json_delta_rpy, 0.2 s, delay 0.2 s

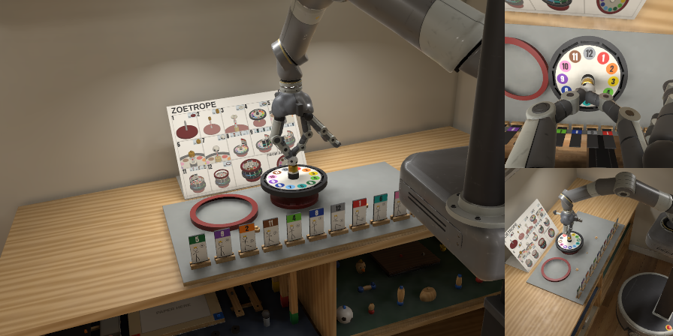R 649 239 925, 1 0 -100, 13 -99 0, 0, tips 0 -16 176, 30 119 161, 0 3 173, -30 122 160. Base. Camera -548 529 1414, 91 -13 -40, -17 -98 -7

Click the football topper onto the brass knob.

{"arm": {"position": {"x": 0.5, "y": 0.1, "z": 12.4}}}
